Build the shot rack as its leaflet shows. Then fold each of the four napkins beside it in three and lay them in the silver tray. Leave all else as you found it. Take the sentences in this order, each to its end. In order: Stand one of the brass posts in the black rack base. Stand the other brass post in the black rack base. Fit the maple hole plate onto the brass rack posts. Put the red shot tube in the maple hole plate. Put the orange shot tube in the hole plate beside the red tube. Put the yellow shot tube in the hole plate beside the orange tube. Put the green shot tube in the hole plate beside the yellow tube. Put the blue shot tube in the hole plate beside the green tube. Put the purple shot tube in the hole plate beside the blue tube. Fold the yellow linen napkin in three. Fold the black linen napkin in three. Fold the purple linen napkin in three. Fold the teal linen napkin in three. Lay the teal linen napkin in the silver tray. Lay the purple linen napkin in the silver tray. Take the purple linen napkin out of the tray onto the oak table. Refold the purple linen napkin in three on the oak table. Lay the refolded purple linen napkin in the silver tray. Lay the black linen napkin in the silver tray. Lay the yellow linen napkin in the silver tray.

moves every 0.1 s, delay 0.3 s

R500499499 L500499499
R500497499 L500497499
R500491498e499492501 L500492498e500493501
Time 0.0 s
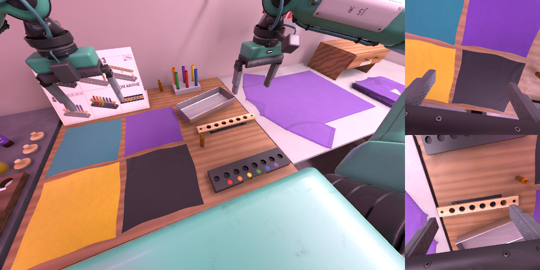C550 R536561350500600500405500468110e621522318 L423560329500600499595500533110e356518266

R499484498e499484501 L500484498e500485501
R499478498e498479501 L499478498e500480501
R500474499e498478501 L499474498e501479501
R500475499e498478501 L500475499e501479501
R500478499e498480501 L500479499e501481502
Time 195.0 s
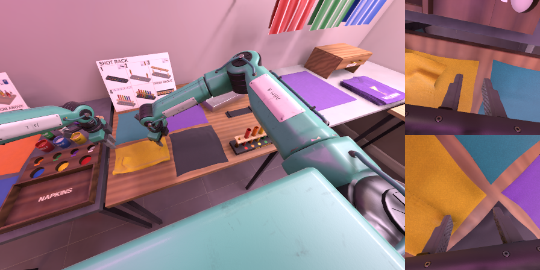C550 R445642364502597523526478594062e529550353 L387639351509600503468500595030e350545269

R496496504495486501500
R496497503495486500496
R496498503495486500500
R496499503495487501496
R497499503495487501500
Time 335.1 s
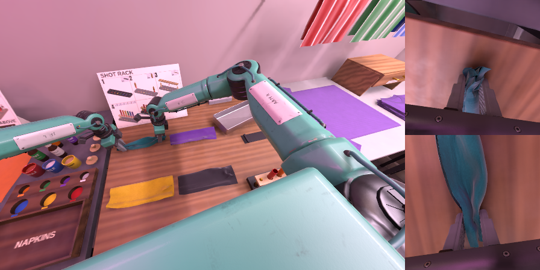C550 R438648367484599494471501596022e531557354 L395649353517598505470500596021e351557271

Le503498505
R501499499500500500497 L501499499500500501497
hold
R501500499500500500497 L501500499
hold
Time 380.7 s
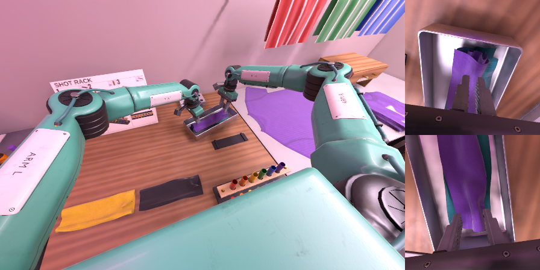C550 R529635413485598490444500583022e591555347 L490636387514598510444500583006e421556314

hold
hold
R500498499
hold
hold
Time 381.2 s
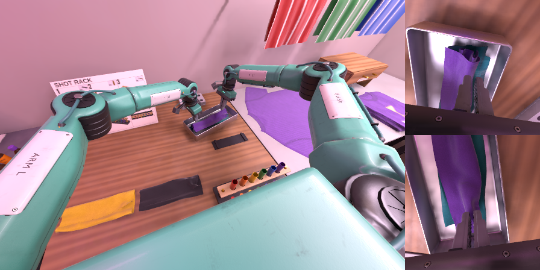C550 R527635415486598490444500583005e589555348 L488636389514599510444500583006e422557314

R499500499 L499500498
R500501499 L499501498
R500502498e495501501 L499503498
R500503498e496500501 L500505499
R500504499 L500506498
R500504499 L500505497
R500505498 L501505496
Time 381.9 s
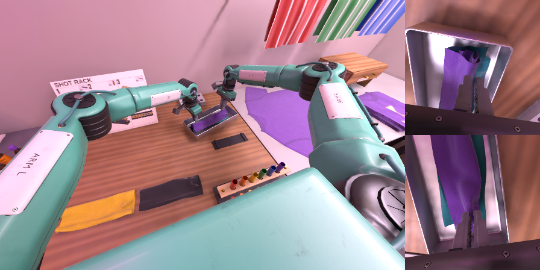C550 R528636415486598490444500583005e589555348 L488637389514599510444500583006e422557314

R500504497 L502504496
R501504497 L502504495
R501503497 L503503494
R501503496 L503503494
R502503496 L503503493
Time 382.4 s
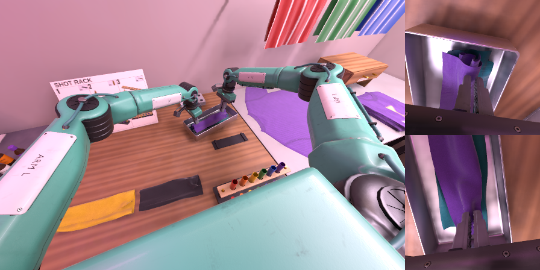C550 R528639415486598490444500583005e588556348 L489640388514599510444500583006e422559314

R502503496 L503502493
R501503496 L502502494
R501502496 L502501496
L501500496
R500499498
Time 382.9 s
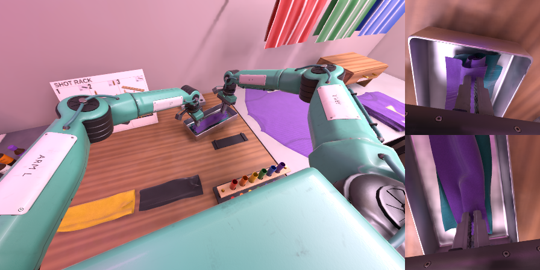C550 R529642414486598490444500583005e590557348 L491643386514599510444500583006e422560314

hold
L499499499
hold
hold
R499496499 L500496499
R499493499 L499493499
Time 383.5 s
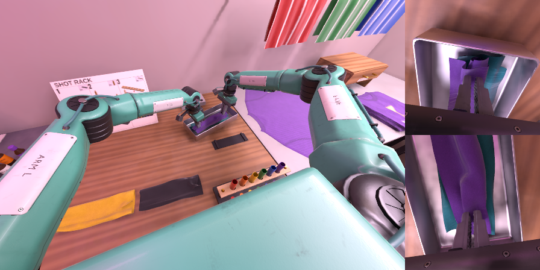C550 R529643413486598490444500583005e590558347 L491643385514599510444500583006e422560314

R498492500498500499500 L498492500498500498500
R498494501496500497500 L498494500496500497500
L498497500497500498500
R499498500499500499500 L499499499499500499500
L500499498
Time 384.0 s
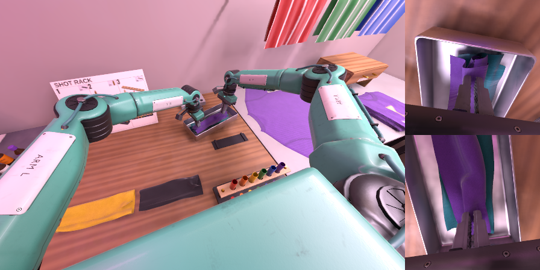C550 R529641413486598489444502583005e589557348 L491641385515598509444501583006e421560314

hold
hold
R498498501498500498521 L498498500498500498520
R497498502495500496500 L497497502495500497500
R497498503494500496500 L496497503494500497500
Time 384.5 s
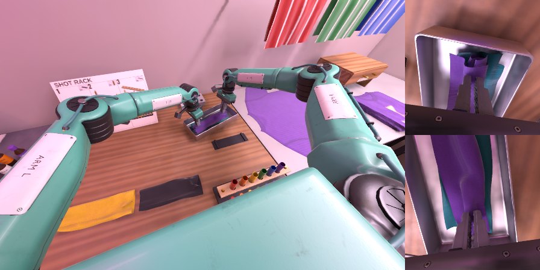C550 R529640414488598486444505583005e587557349 L491641385517598506444505583006e422561314

R497497502495500497500 L498497502495500496500
R498497501497500497500 L499497500497500497500
R498497500498500498500 L498498499498500498500
hold
hold
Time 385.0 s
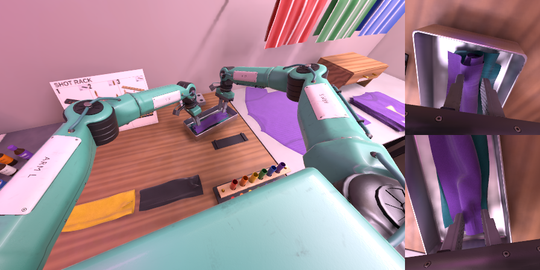C550 R528640415493597478444515582026e579558351 L490640387522598498444514582026e424564314

hold
hold
R500500498 L499499498
R500501498 L499501498
R500503499 L499503499
R500504499 L500504499
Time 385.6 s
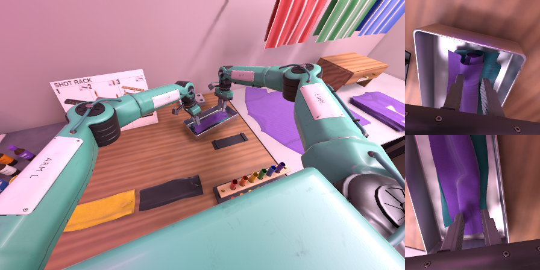C550 R527639416495597476445517582026e577558352 L490640387524597496445517582026e424564314

R499504498 L500504498
R499504498 L500504498
R499504498 L499504498
R500504499 L500504498
R500503499 L500503499
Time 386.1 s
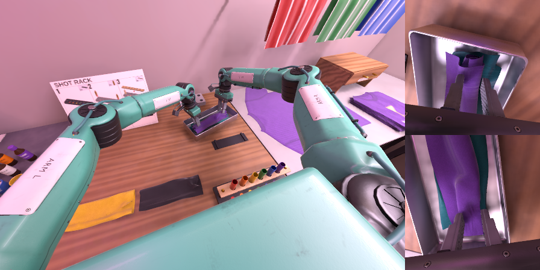C550 R527642416495597476445517582026e577560352 L490642387524597496445517582026e425566314

R500502498 L500502499
hold
hold
L499499498
hold
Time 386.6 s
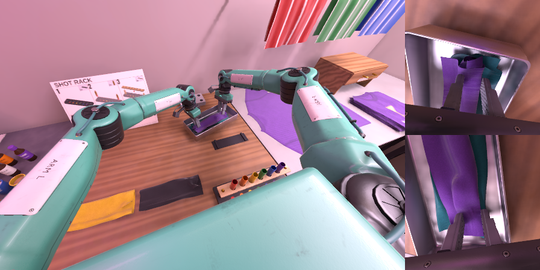C550 R527644416495597476445517582026e576561352 L490644387524597496445517582026e426567314

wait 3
R499499499500500500497 L500499498500500500497
R499499499500500500496 L500499498500500500496
hold
R500499498500500499497 L499499499500500500497
hold
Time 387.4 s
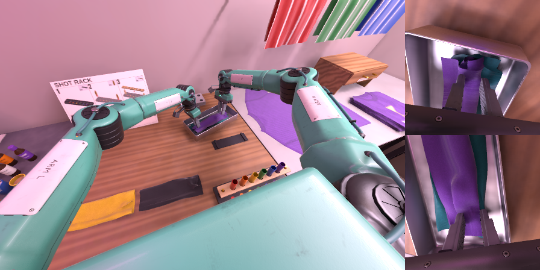C550 R527644416495597476445517582022e576561352 L490645387524597496445517582022e426567314

R499498498500500500497 L499499498500500500497
hold
R500499499500500500497 L499498498500500500497
R500499499
R499499498500500500497 L500499498500500500497
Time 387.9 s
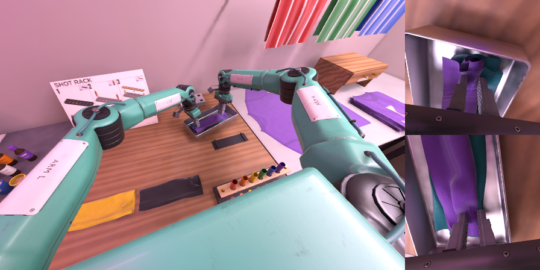C550 R527644416495597476445518582016e576561352 L490645387524597496445517582016e426568314

R499498498
R500498499500500500497 L500499498500500500497
hold
R500499498500500500497 L499499499501500500497
hold
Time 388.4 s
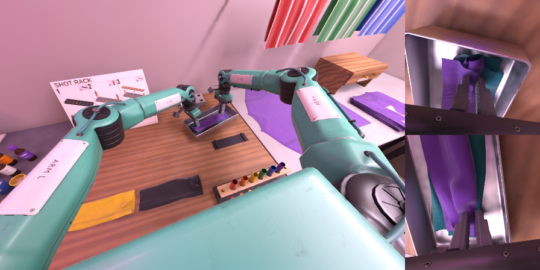C550 R527644416495597476445518581005e575561352 L490645387524597495445517581004e426568314

hold
hold
hold
R499500499501500500509 L499499498500500500509
hold
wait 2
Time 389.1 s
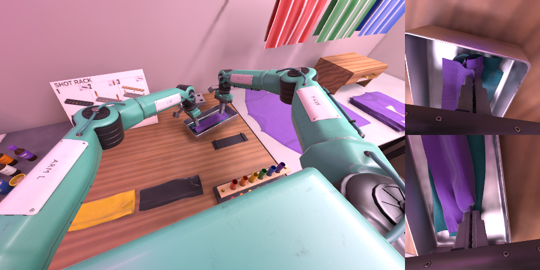C550 R528644416495597475445518581002e576561352 L490645387523597496445517582002e426568314

L500500498
R500500498
hold
L499499499
R500500499
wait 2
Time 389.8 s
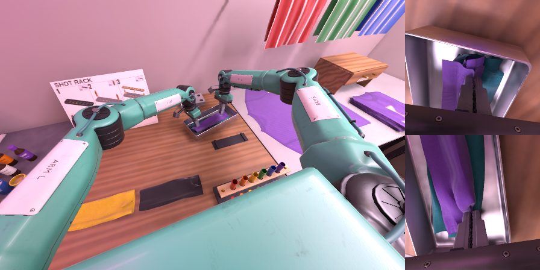C550 R527645416495597476445517582003e576561352 L490645387523597496445517582002e426568314

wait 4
R499498499 L499498498
R499496499502500501500 L499497499502500501500
R499494500503500502500 L498495500503500502500
R499493500504500503500 L498493499504500503500
R499493501505500503500 L498492499505500503500
R498493501505500503500 L497493501505500503500
R498493501505500503500 L496494502504500503500
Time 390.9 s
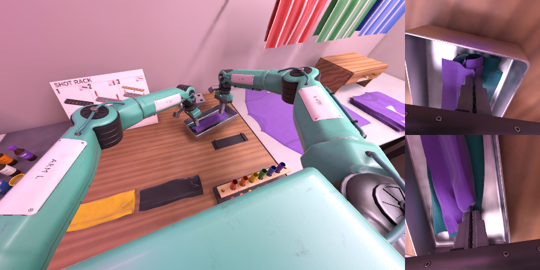C550 R527644416493597478444515582003e577561352 L490644388522598498444514582002e425566314

R497494502505500504500 L497495501504500503500
R497495502504500504500 L497495502505500503500
R498496502504501503500 L497496502505500503500
R497496501505500503500 L497497502505500503500
R497496501505500503500 L497497502504500503500e506492501
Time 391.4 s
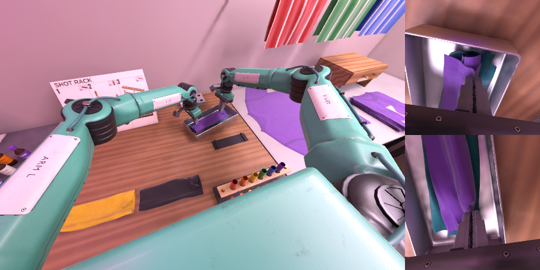C550 R526641418488598487444504583003e583559350 L488641389516598506444504583002e423562314

R498497501504500503500 L498497501503500503500
R499498501 L499497500503500502500
hold
hold
hold
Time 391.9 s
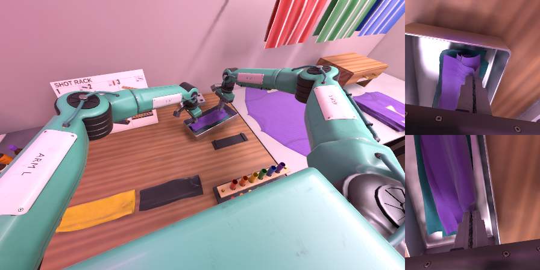C550 R525640419482598495444494583003e587558349 L487640391511598514444494583002e423557314

hold
hold
R500497498 L500497498
R500495497 L500495498
R501493496499500499500 L500493497499500499500
R503491495 L501492496498500499500
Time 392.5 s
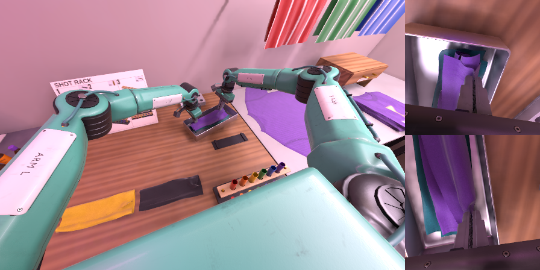C550 R525640420482598495444493583003e587558349 L487640391510598516444493583002e423557314

R503491494499500499500 L501491495498500499500
R504491493498500498500 L502491494498500499500
R504491493 L503492494499500498500
R504492492498500499500e500495499 L503493493499500498500
R505493492498500499500e501495499 L503493493498500499500
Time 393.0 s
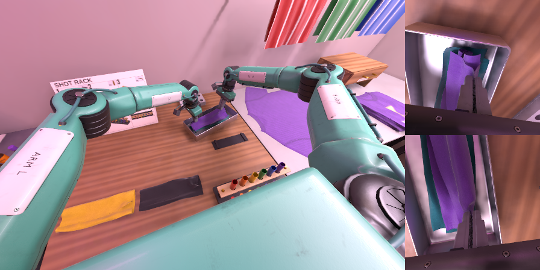C550 R526637418483598494444495583003e589557348 L488637390511598513444495583002e423555314

R504494492 L503494493
R503495494499500499500 L502495494499500499500
R502496496 L501496496
hold
R500499498
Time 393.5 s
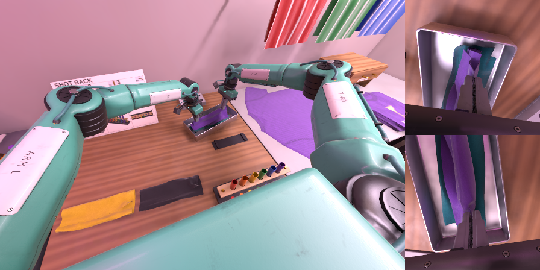C550 R529634414485598491444499583003e591554347 L490634387513599510444499583002e421553314

hold
hold
R498498500501500500500 L498499500501500501500
R497499502502500501500 L497499502502500501500
R496499504503500502500 L496499504503500502500
R495500506504500503500 L494499506504500503500
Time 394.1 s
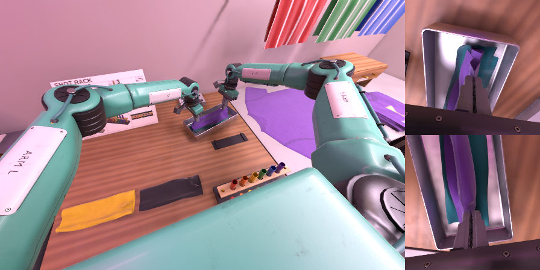C550 R529633414485598490444500583003e592553347 L490633386514598510444500583002e421553314

R494499507505500503500 L493499507504500503500
R493499507505500503500 L493500507505500503500
R493500508505500503500 L493500507505500503500
R493500508505501503500 L493500507505500503500
R494502507505501504500 L494503506505500503500
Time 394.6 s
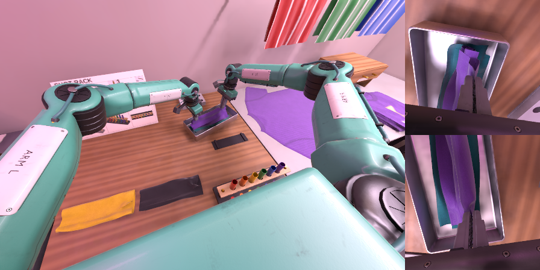C550 R527633417482598496444493583003e592554347 L488634390510598515444493583002e422552314

R495504504505500504500 L495505504505500503500
R497506502 L497506502503500503500
R499506500502500501500 L499506500502500502500
R499505499502500501500 L500506498502500501500
R500503498502500501500 L499503498
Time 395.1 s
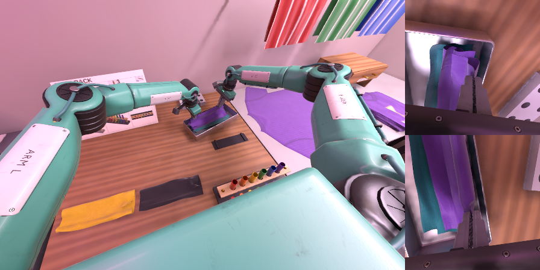C550 R524635421476597505445482582003e592556346 L485635394505597524445482582002e422551314

L499501498
hold
R499499499
hold
hold
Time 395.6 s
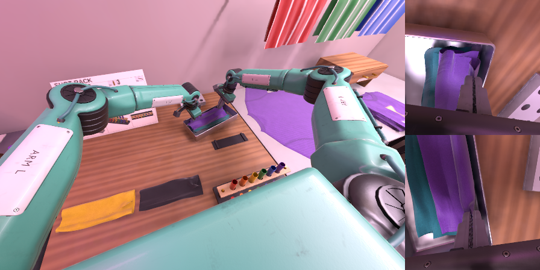C550 R524638422474596507445479581003e593558346 L485638394503596527445479581002e423552314

R500497498499500499500 L500496498
R500494497 L500494497499500499500
R501490496498500498500 L501491496497500498500
R502488495497500498500 L502488495497500498500
R502487495496500497500 L503487494497500498500
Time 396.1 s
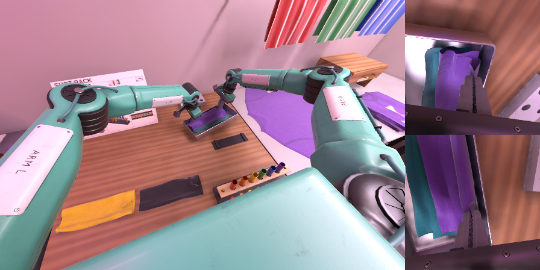C550 R524638422474596507445480581003e593558346 L485638394503596527445479581002e423552314

R503486494496500497500 L503487494496500497500
R503487493496500497500 L503487494496500497500
R504487493496500497500 L503487493496500497500
R505487492497500498500 L504488492497500497500
R505488492497500498500e499494500 L504488492497500498500
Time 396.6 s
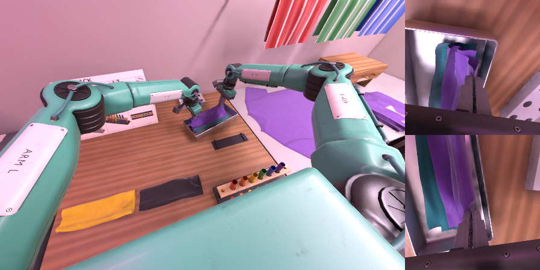C550 R525632420478598501445487582003e592555347 L486633392507598521444486582002e422551314

R505489491497500498500e498494501 L504488491497500498500
R504489491497499498500e498493500 L505489491497500498500
R505489491497499497500e498495500 L504490491497500498500
R505489492497500497500 L504490491497500498500
R503492493 L503491493498500498500
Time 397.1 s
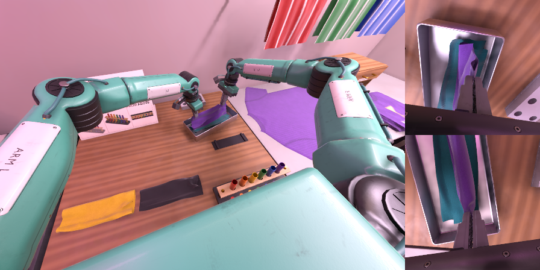C550 R528627416482598495444494583003e593551346 L489627389511598514444494583002e420548313

R502494495499500499500 L503494495
L501497497
R500498498
hold
hold
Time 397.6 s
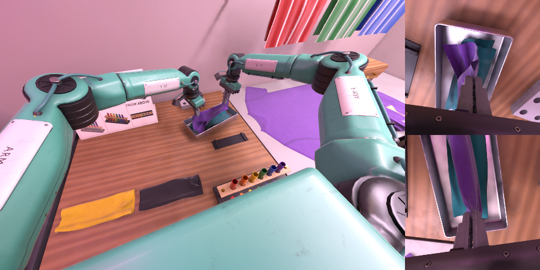C550 R530621413485598490444500583003e594548345 L491622385514598510444499583002e419546313

hold
hold
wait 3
R499494498500500500506 L499494498500500500506
R499487497 L499488497
R499479496 L499480496
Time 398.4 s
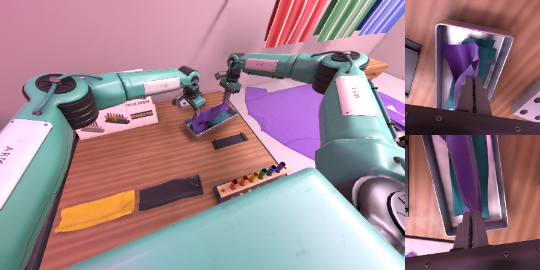C550 R530621413486598490444500583003e594547345 L491622385514598510444499583002e419546313

R499474496 L498474495
R498470496 L498470496
R498470495 L498469495
R498469495 L498469495
R497469494 L497469495
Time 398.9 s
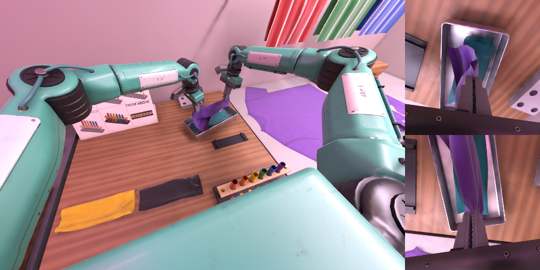C550 R530612412485598490444500583002e595545344 L490612384514598510444499583002e418542312

R495470492500501500500 L494470493500501500500
R492473488500502500500e498487499 L490474489500502500500
R487479483500502500500 L485479485500502499500
R483486478500502500500 L481486481499503500500
R481493476499503500500 L478493480499503500500
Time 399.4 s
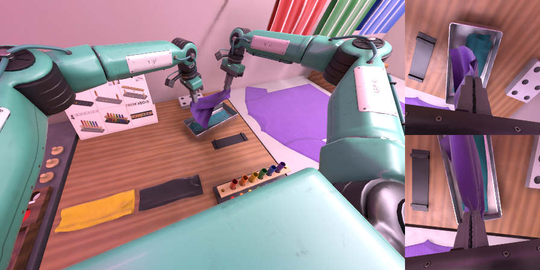C550 R528596409485598490445500584002e597539343 L488597382514599510445499583002e415533310

R480497475499503500500 L478498480500503500500
R480499475500503500500 L477500480500503500500
R480499475500503500500 L477499479499503500500
R480499475500503500500 L477499479499503500500
R480499474500503500500e494494502 L477499479500503500500e476497487
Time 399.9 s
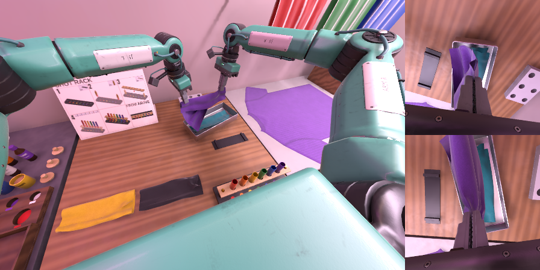C550 R518592398485598491449500586002e598535341 L478592373515598509449499586002e401528305

R479499474500503500500 L477500479500503500500e476497486
R479499474500503500500 L477500479500503500500
R480499475500503500500 L477500479499503500500
R480499476499503500500 L477499480499504500500
R480499475499503500500 L478499480500504500500
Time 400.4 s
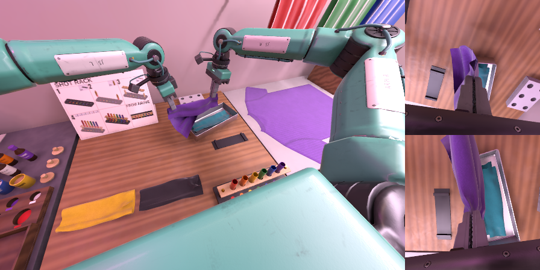C550 R507592385484598492454500589002e596532341 L465593362515598508454499589002e387526298

R480499474500503500500 L478500480500503500500
R480499474500503500500 L477500479500503500500
R480499475500503500500e486493504 L477499479500503500500
R479500475500503500500e485492504 L477499480500503500500
R479499475500503500500e484493504 L477500480499503500500
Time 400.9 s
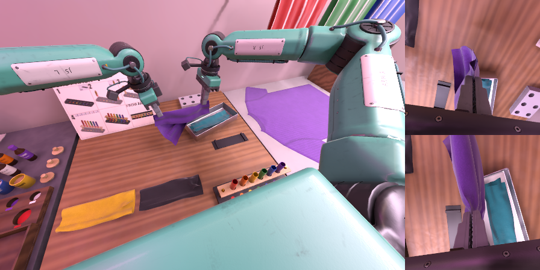C550 R496592372484598493459500591002e593531343 L453593353516598507460500592002e374526289

R480499475500503500500 L478500480499503500500
R480499475500503500500 L478500480500503500500e483500480
R480500475500503500500 L478500480500503500500
R480500475500503500500 L478499479500503500500
R481499476499503500500 L479500480500503500500
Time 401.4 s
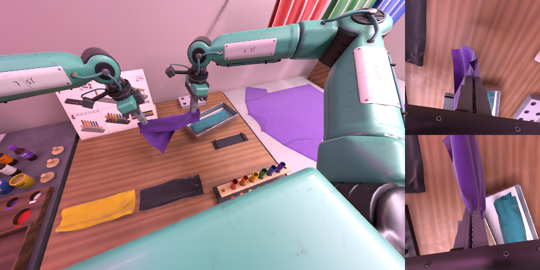C550 R486592361484599494464500593002e586526345 L442593343516598506465500594002e362527279

R483499477499503500500 L481500482500503501500
R487500483500503501500 L486500486
R491499488 L491499491499501500500
L496499495
R500499498500500500500 L499499498500501500500
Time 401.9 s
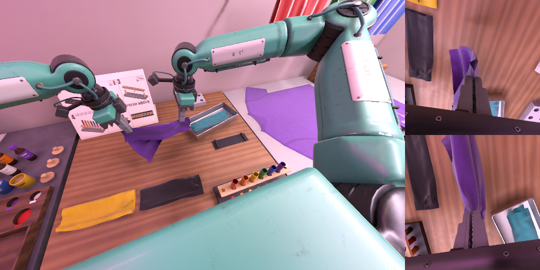C550 R474593348484598494470500595002e576523347 L429593333516598506470499595002e353528267

hold
hold
hold
hold
hold
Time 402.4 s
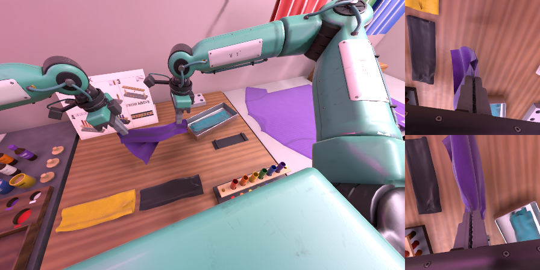C550 R473593346483598495471500596002e574523347 L427593331517598505472500596002e350529264

R501500499
hold
hold
hold
hold
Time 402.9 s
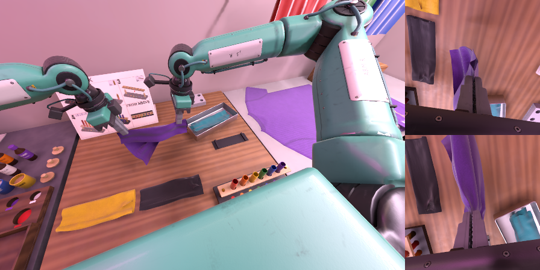C550 R473593346483598495471500596002e574523347 L427593331517598505472500596002e351529264

hold
R499503499 L500503499
R498507498e494499501 L498507498
R495512496e491502503 L495512496
R493515495 L493516495
R492518495 L492518496
R492519497 L492519497
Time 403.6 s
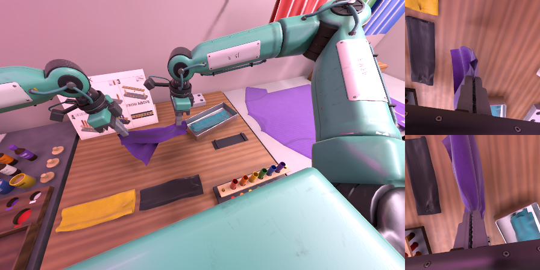C550 R472595346483598495471500596002e573523348 L426595331517598505472500596002e350530264

R493519499 L492519499
R493519501 L493519501
R492518505 L492518505e500508503
R492518508 L492518508e502505505
R493517510 L493516511e502508507
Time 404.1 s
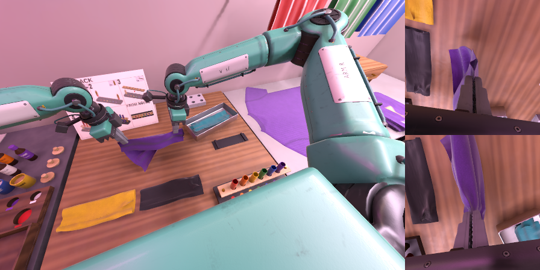C550 R467606345483598495471500596002e567527350 L422606330517598505472500596002e348536262

R493516512 L494515512e503510509
R493515513 L493515513
R494515512 L493516512
R494515513 L493515512
R494516513 L494515513
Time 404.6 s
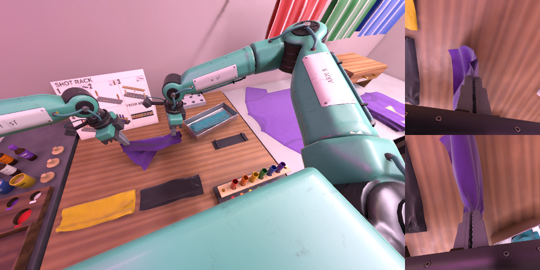C550 R463615350483598495471500596002e562533353 L418615335517598505472500596002e348540264

R494515513e490509502 L495515514
R495515513 L495516513
R495515513 L495515513
R495516513 L495515513
R496516513 L496515514
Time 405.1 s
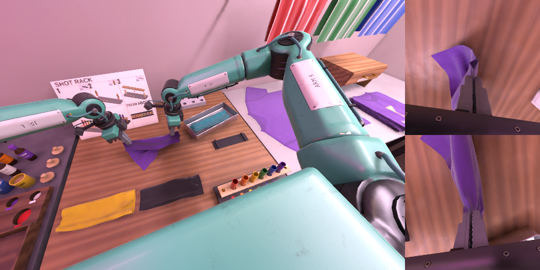C550 R460623357483598495471500596002e557539354 L415624343517598505472500596002e350545268

R496515513 L496515514
R496515514 L496515514
R495515514 L495515513
R495515514 L495514514e509509513
R495514514 L496513514e510508514
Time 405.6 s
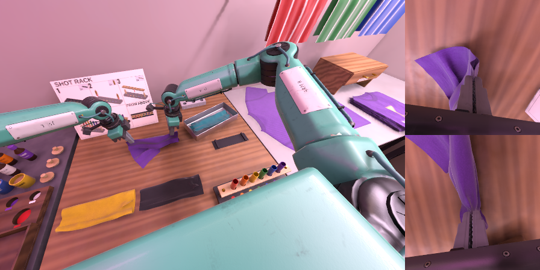C550 R457633365483598495471500596002e553545355 L412633351517598505472500596002e353550273

R496513514 L496513514
R496511514 L495512513
R496508511 L496508511
R498505507 L498505507
R500502503 L500502503
